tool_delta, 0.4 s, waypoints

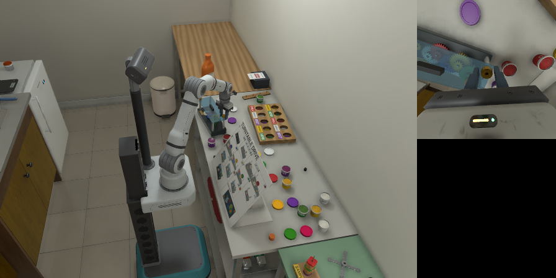R 117 1318 1675, 1 100 1, 71 0 -70, 34. Base. Camera 1462, 1 67 74, 100 -1 0

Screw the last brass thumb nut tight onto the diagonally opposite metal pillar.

R500500500500500579487 B500500500
